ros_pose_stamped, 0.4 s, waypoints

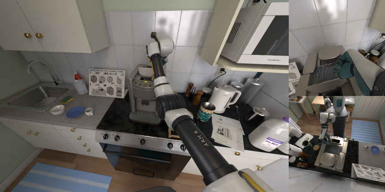R 764 -220 1343, 50 40 -77, 62 -78 0, 0, tips 15 37 124, 16 56 125, 6 44 74, -10 40 66, -21 39 60. Base. Camera 79 -19 1574, 79 -14 -60, -18 -98 0
pose: {position: {x: 0.7640, y: -0.2198, z: 1.3434}, orientation: {x: -0.888, y: -0.310, z: -0.322, w: 0.111}}
gripper: {position: 0.0000}
thumb: {thumb_x: 0.0148, thumb_y: 0.0373, thumb_z: 0.1241}
index: {index_x: 0.0160, index_y: 0.0564, index_z: 0.1252}
middle: {middle_x: 0.0064, middle_y: 0.0439, middle_z: 0.0745}
ring: {ring_x: -0.0097, ring_y: 0.0402, ring_z: 0.0661}
little: {little_x: -0.0215, little_y: 0.0390, little_z: 0.0595}
base: {forward: 0.0000, left: 0.0000, turn_left: 0.000}

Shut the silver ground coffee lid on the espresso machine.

pose: {position: {x: 0.7520, y: -0.2191, z: 1.3146}, orientation: {x: -0.890, y: -0.306, z: -0.320, w: 0.112}}
thumb: {thumb_x: 0.0147, thumb_y: 0.0371, thumb_z: 0.1241}
index: {index_x: 0.0159, index_y: 0.0562, index_z: 0.1252}
middle: {middle_x: 0.0064, middle_y: 0.0440, middle_z: 0.0744}
ring: {ring_x: -0.0097, ring_y: 0.0404, ring_z: 0.0657}
little: {little_x: -0.0212, little_y: 0.0389, little_z: 0.0591}
